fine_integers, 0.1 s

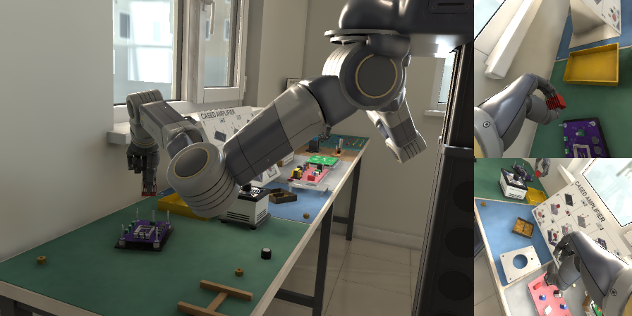R 292 -488 171, 6 4 -100, 78 62 7, 10, tips 18 29 107, 17 65 108, 6 44 74, -10 40 66, -21 39 59. L 578 82 101, 0 0 -100, -62 79 0, 25, tips 14 -28 124, 24 -68 126, 6 -69 125, -10 -42 56, -22 -42 51. Base. Camera 6 882 386, 38 -90 -21, -92 -40 5
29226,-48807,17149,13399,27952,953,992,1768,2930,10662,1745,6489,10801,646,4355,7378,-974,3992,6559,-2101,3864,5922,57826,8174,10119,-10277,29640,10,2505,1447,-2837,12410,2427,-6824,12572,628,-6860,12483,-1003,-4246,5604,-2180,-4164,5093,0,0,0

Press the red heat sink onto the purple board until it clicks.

29249,-48806,17141,13394,27940,939,969,1768,2874,10609,1758,6515,10833,643,4327,7372,-977,3996,6576,-2117,3882,5877,57188,9300,10362,-12573,28748,34,1060,1675,-4497,11933,2297,-5855,12348,595,-6165,12240,-1049,-4197,5652,-2116,-4077,5160,-23,10,2
